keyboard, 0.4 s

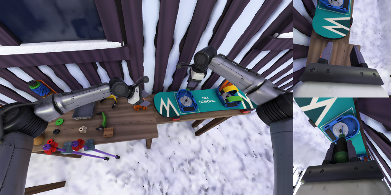R 269 437 415, 0 100 0, 18 0 98, 29. L -5 455 306, 70 71 8, 11 0 -99, 50. Base. Head -6 55. Camera 662, 0 82 57, 100 0 0

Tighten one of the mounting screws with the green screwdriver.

R> d1 f1 q45 x28
